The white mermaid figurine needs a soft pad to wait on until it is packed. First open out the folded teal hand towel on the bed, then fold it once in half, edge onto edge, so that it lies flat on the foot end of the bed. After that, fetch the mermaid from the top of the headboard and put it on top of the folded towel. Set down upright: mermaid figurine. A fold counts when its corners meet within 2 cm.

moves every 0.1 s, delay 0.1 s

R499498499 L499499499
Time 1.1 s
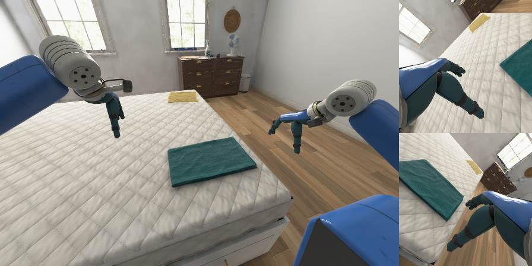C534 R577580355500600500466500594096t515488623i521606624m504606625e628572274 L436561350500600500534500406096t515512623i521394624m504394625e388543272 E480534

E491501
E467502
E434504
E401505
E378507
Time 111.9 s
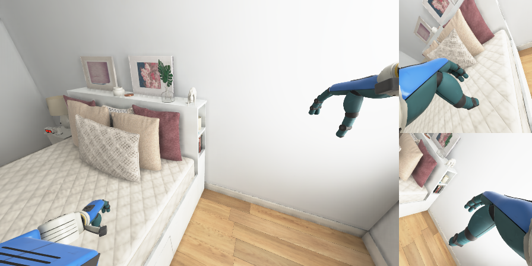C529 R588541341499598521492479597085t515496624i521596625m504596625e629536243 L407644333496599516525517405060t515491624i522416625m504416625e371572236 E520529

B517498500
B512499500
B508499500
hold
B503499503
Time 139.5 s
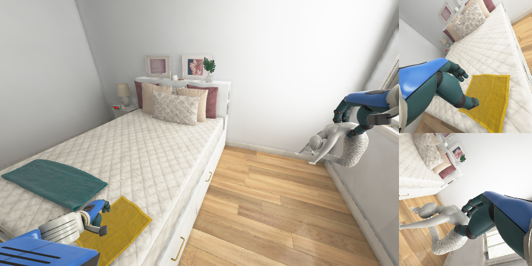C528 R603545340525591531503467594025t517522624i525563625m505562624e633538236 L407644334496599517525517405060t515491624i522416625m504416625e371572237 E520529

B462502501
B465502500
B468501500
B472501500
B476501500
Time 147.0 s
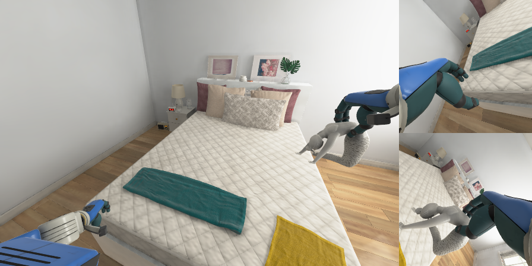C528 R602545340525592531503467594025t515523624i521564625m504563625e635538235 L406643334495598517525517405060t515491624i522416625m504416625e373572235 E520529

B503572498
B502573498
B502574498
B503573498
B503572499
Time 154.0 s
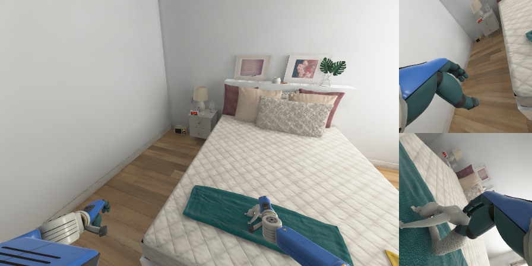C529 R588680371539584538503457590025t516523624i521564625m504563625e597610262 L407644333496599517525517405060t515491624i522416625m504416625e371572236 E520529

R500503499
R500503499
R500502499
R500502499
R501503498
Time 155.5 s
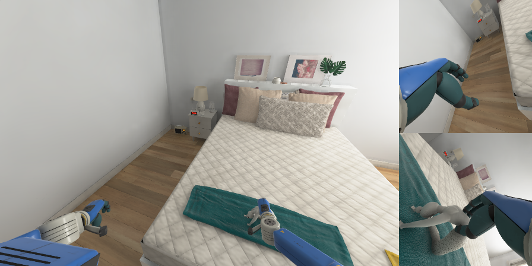C529 R587684371539584538503457590025t516523624i521564625m504563625e593611263 L407644333496599517525517405060t515491624i522416625m504416625e371572236 E520529

R501499499t502519495i499485495m500495498
Rt499500500i500499500m500499500
Rt500498500i500502500m500502500
Rt500496500i500504500m500504500
Rt500492500i500512500m500512500
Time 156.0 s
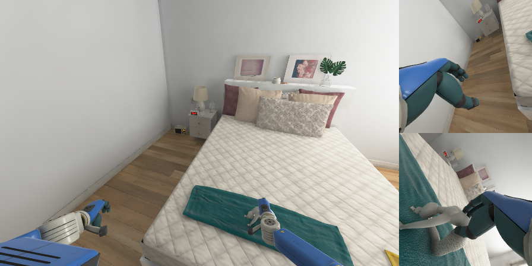C528 R588684371539584538503457590029t515520624i521565626m504564625e594611263 L407644334496599517525517405060t515491624i522416625m504416625e371572236 E520529

Rt500480499i500524499m500519500
Rt500479499i500520500m500519500
Rt500486500m500515500
Rt500499500
Rt500505501
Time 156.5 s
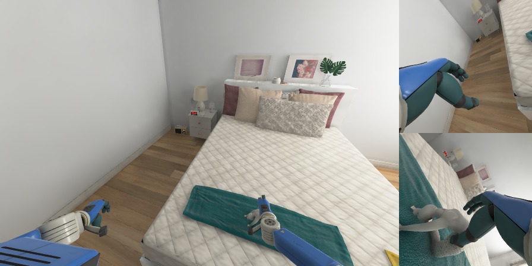C528 R588684371539584538503457590073t515499624i521588625m504586625e593611263 L407644334496599517525517405060t515491624i522416625m504416625e371572236 E520529

hold
Rt500503500
hold
Rt500501500
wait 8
R500496499
R500491499
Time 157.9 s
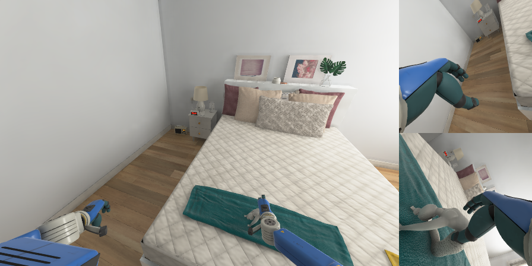C528 R588684371539584538503457590068t515505624i521588626m504588625e594611263 L407644333496599517525517405060t515491624i522416625m504416625e371572236 E520529

R501483499
R501474499
R501465496
R502458490e528483491
R504457481e532481486
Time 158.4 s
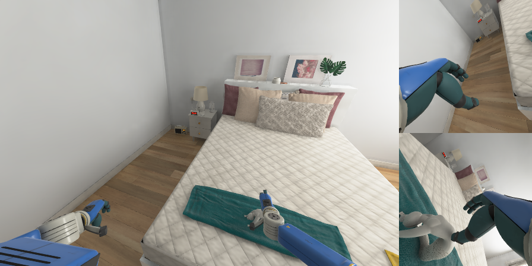C529 R588672370539584538503457590068t515505624i521588626m504588625e600608261 L407644333496599517525517405060t515491624i522416625m504416625e371572236 E520529

R505460472e533482480
R506464466e531484476
R506466465e528484475
R506468467e524484477
R505472471e520485480
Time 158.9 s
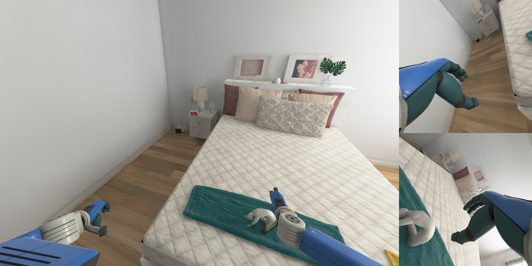C528 R590651355539584538503457590068t515505624i521588626m504588625e617598250 L407644334496599517525517405060t515491624i522416625m504416625e371572236 E520529

R504478477e514488484
R503483483e510491489
R502489489e506494493
Re502497498
hold
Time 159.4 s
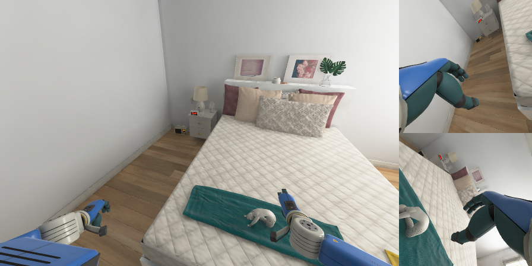C528 R591643346539584538503457590068t515505624i521588626m504588625e624592242 L407644334496599517525517405060t515491624i522416625m504416625e371572236 E520529

hold
hold
hold
hold
hold
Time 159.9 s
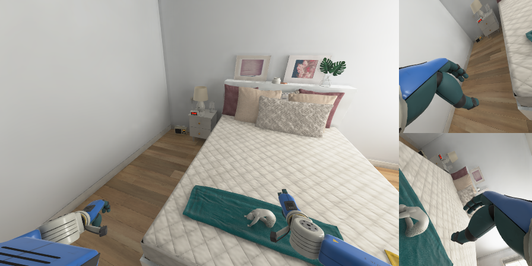C528 R591643346539584538503458590068t515505624i521588626m504588625e624592242 L407644334496599517525517405060t515491624i522416625m504416625e371572236 E520529

hold
hold
hold
hold
hold
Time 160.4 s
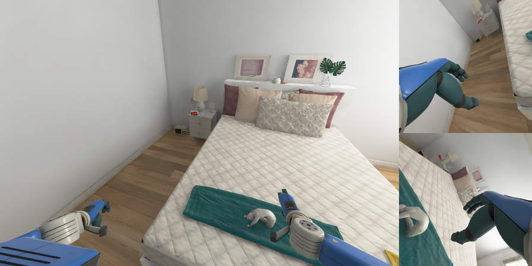C528 R591643346539584538503457590068t515505624i521588626m504588625e624592242 L407644334496599517525517405060t515491624i522416625m504416625e371572236 E520529

hold
hold
hold
hold
hold
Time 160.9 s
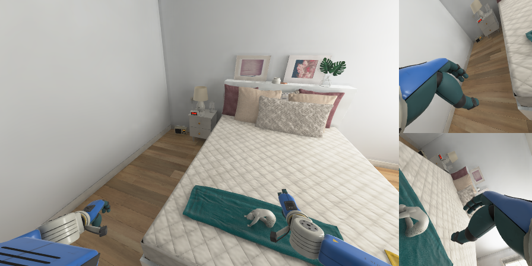C528 R591643346539584538503457590068t515505624i521588626m504588625e624592242 L407644334496599517525517405060t515491624i522416625m504416625e371572236 E520529

done
